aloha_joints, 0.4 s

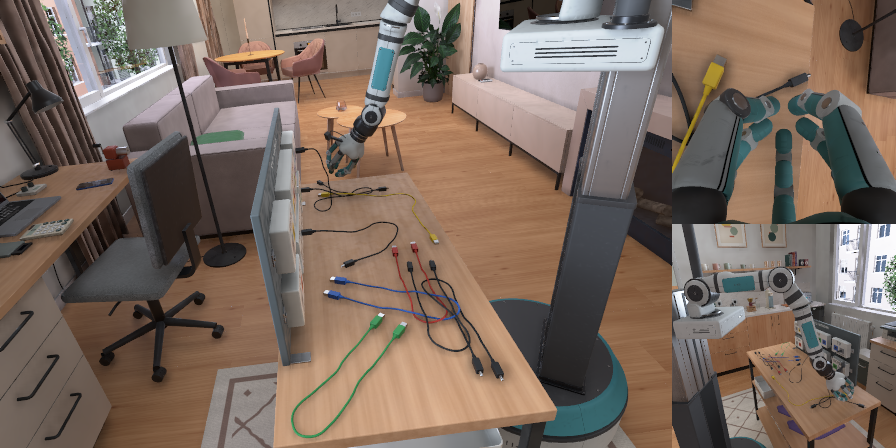R joints -1 78 85 -11 -21 113, 717 28 871, 60 8 -80, -11 -98 -18, 25, tips 0 -20 147, 19 -6 147, 12 17 147, -12 16 147, -19 -6 146. Torso joints 943. Base. Camera 21 1221 1410, 45 -75 -48, -88 -47 -9
[-0.015, 1.364, 1.491, -0.197, -0.366, 1.968, 0.16, 0.000, -0.020, 0.147, 0.019, -0.006, 0.147, 0.012, 0.017, 0.147, -0.012, 0.016, 0.147, -0.019, -0.006, 0.146, 0.943, 0.000, 0.000, 0.000]

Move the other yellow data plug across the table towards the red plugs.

[-0.017, 1.324, 1.558, -0.206, -0.392, 1.962, 0.16, 0.000, -0.020, 0.147, 0.019, -0.006, 0.147, 0.012, 0.016, 0.146, -0.012, 0.016, 0.147, -0.019, -0.006, 0.146, 0.943, 0.000, 0.000, 0.000]
